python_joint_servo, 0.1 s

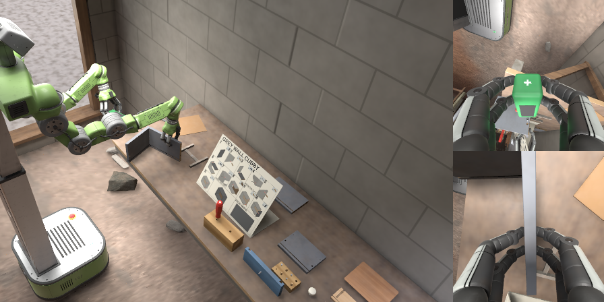R joints 8 29 55 15 53 -128 22, 627 -249 903, -4 12 -99, 96 29 0, 8, tips 19 -10 145, 18 14 146, -18 13 146, -18 -10 146. L joints 8 -2 48 69 100 -156 -88, 512 135 889, 0 -50 -87, 95 27 -16, 35, tips 19 24 146, 18 -27 145, -18 -26 146, -18 24 145. Torso joints 682. Base. Camera -293 -1588 2340, 53 52 -67, 75 -65 8
right.servo_j([0.148, 0.510, 0.962, 0.261, 0.919, -2.237, 0.381])
right.gripper.move(0.008)
right.move_thumb(0.019, -0.010, 0.145)
right.move_index(0.018, 0.014, 0.146)
right.move_middle(-0.018, 0.013, 0.146)
right.move_ring(-0.018, -0.010, 0.146)
left.servo_j([0.143, -0.027, 0.839, 1.201, 1.750, -2.727, -1.537])
left.gripper.move(0.035)
left.move_thumb(0.019, 0.024, 0.146)
left.move_index(0.018, -0.027, 0.145)
left.move_middle(-0.018, -0.026, 0.146)
left.move_ring(-0.018, 0.024, 0.145)
torso.move(0.682)
base.move(0.000, 0.000, 0.000)

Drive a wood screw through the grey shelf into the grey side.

right.servo_j([0.148, 0.509, 0.965, 0.259, 0.921, -2.237, 0.383])
right.gripper.move(0.000)
right.move_thumb(0.018, 0.022, 0.124)
right.move_index(0.018, -0.035, 0.107)
right.move_middle(-0.018, -0.034, 0.108)
right.move_ring(-0.018, 0.036, 0.108)
left.servo_j([0.146, -0.028, 0.841, 1.202, 1.755, -2.727, -1.537])
left.gripper.move(0.020)
left.move_thumb(0.019, -0.011, 0.130)
left.move_index(0.019, 0.024, 0.114)
left.move_middle(-0.017, 0.024, 0.115)
left.move_ring(-0.019, -0.025, 0.113)
